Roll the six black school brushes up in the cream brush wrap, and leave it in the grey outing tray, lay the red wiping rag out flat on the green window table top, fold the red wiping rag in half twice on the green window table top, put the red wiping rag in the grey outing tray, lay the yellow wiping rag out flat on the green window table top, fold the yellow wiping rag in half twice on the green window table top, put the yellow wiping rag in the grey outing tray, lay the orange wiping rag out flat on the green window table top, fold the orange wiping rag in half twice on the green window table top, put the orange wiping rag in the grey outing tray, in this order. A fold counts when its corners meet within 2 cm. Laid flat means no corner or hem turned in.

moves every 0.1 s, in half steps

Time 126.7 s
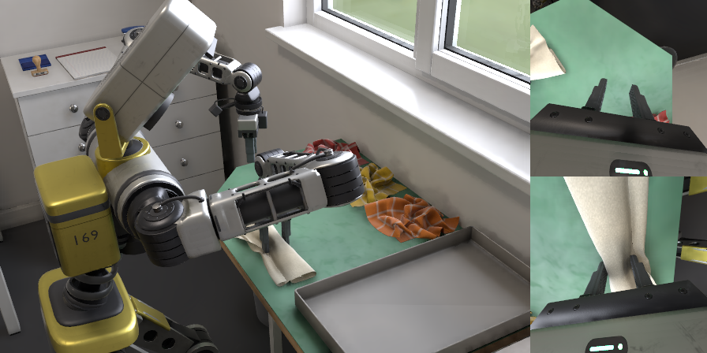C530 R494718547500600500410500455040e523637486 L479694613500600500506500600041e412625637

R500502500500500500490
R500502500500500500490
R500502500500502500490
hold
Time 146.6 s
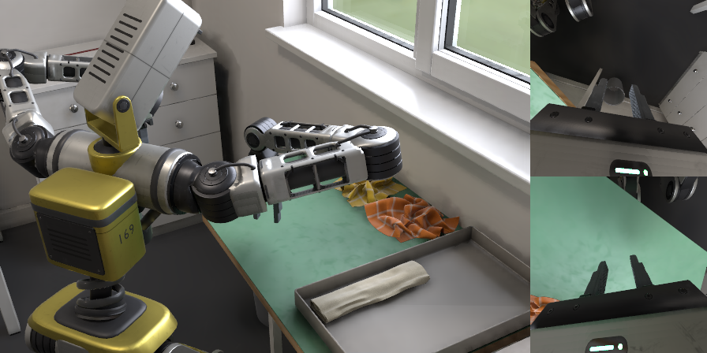C530 R488704558500600500406500533040e544638510 L401694630500600500442500581041e336626608

B500500540
B500500528
R503500499 L502500501 B500500516
hold
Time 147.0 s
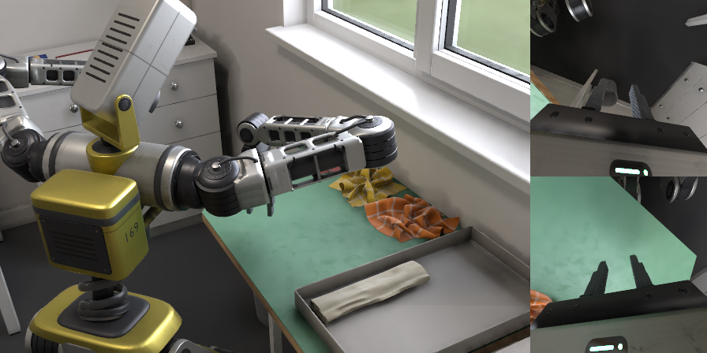C530 R485704563500600500404500526040e543638522 L392694629500600500436500577041e327626601

hold
hold
hold
R507498517500510500500
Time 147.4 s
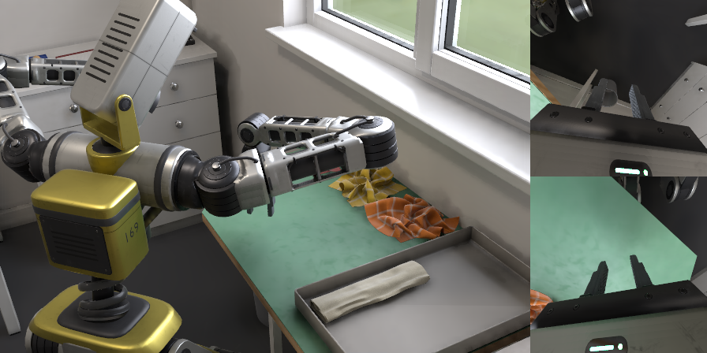C530 R485704563500600500404500527040e544638522 L393694629500600500436500577041e327626601

R516496535500518500500
R522496548500522500500
R526496555500524500500
R529496565500524500500
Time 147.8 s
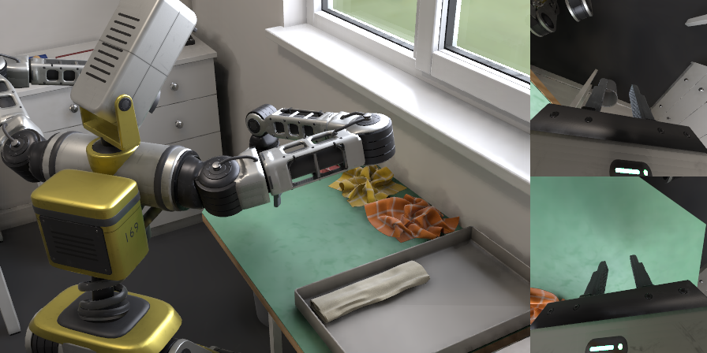C530 R490703574500600500410500543040e543638525 L393694629500600500436500577041e327626601

R531496572500524500500
R535496577500522500500e489492532
R540496581500522500500e485492537
R542498586501522498500e484496541
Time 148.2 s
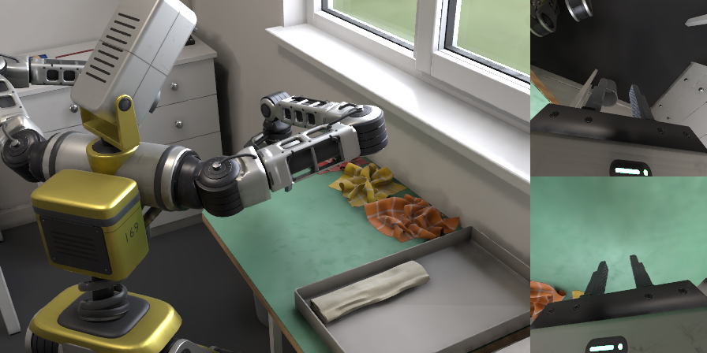C530 R498702591500600499418500558040e540637532 L393694629500600500436500577041e327626601

R542500588503524499500e480500546
R544504589503524499500e478502547
R544506587500522500500
R545508585500522500500
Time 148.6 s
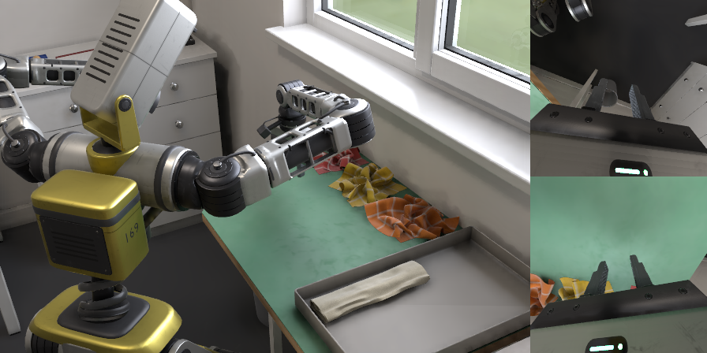C530 R507703609500600499429500571040e535638542 L393694629500600500436500577041e327626601

R544510581503522499500
R542514576503522499500
R542516569500524500500
R538518562500524500500
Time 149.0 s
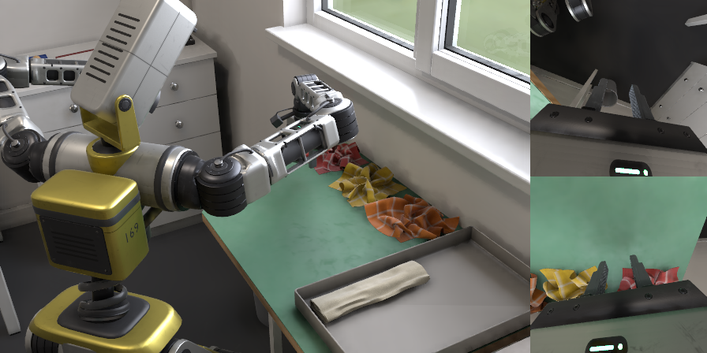C530 R516706625499600499443500582040e528642553 L393694629500600500436500577041e327626601

R534520554501522498500e461512541
R529518544503522499500e466516537
R524516534503522499500e471516530
R514512520501514498500
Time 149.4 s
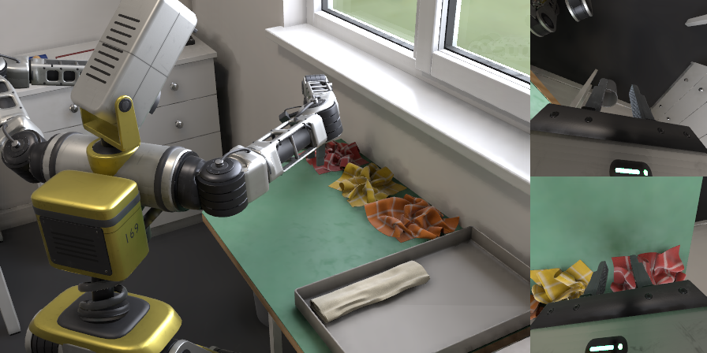C530 R522710633500600500456500590040e520645561 L393694629500600500436500577041e327626601

hold
hold
hold
R501508504
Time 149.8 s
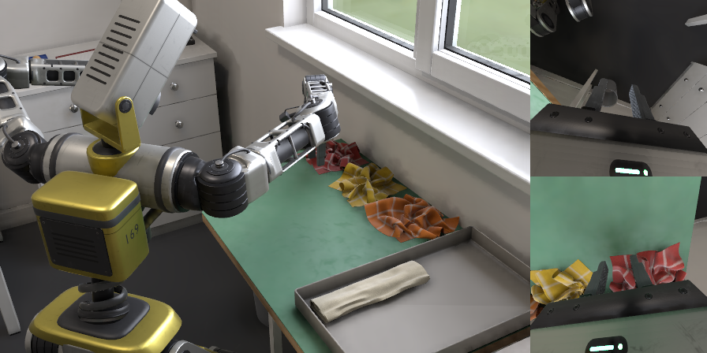C530 R522710634500600500457500590040e519646562 L393694629500600500436500577041e327626601

R500514506
R500522506
R502524505500500500497
R501524503
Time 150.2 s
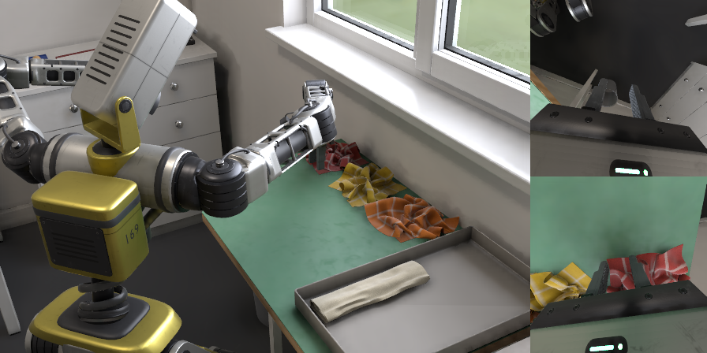C530 R522715635500600500457501590037e518649564 L393694629500600500436500577041e327626601

R501520503
R501514503
R500512500
R500510500
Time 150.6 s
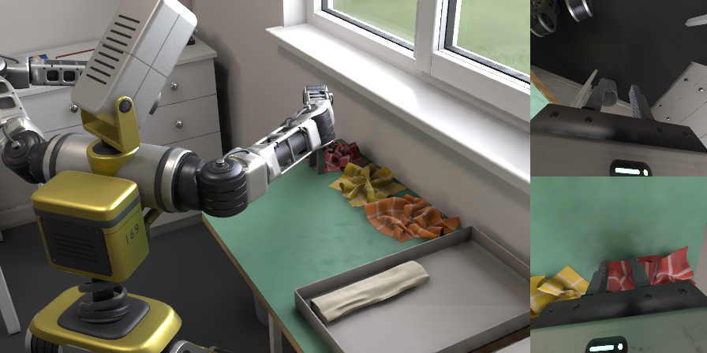C530 R522718635500600500457500590037e517651565 L393694629500600500436500577041e327626601

R500510500
hold
hold
hold
R501508498500500500495
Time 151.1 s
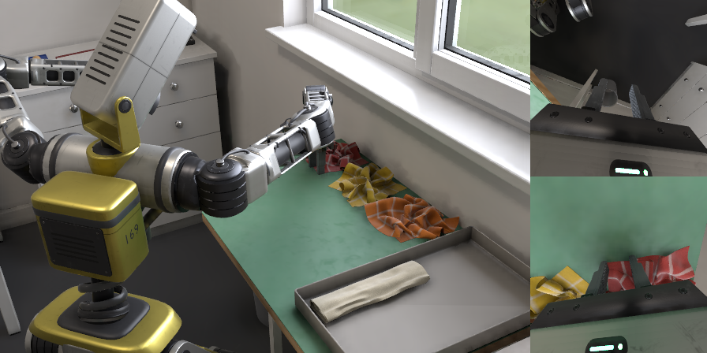C530 R522718635500600500457500590034e517651565 L393694629500600500436500577041e327626601

hold
hold
hold
R500508500499500502495
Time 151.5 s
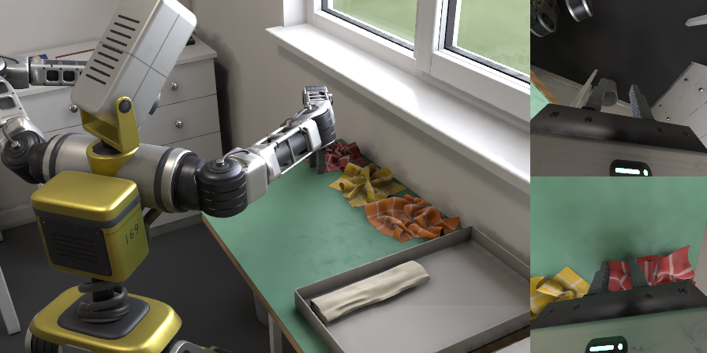C530 R522718635501600500457500590028e517651564 L393694629500600500436500577041e327626601

hold
hold
hold
R500508500500500500494
hold
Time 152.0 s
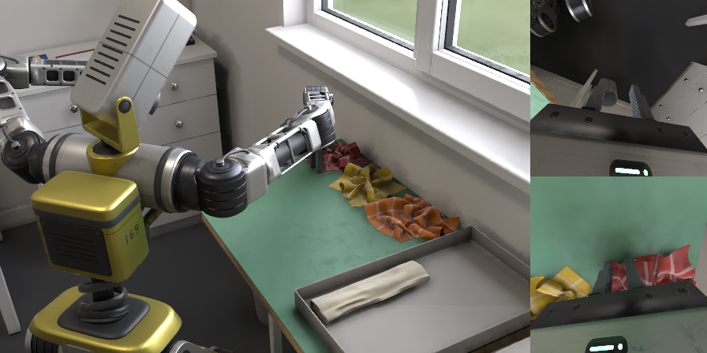C530 R522718635500600500457500590022e517651564 L393694629500600500436500577041e327626601

hold
hold
R500508500500500500495
hold
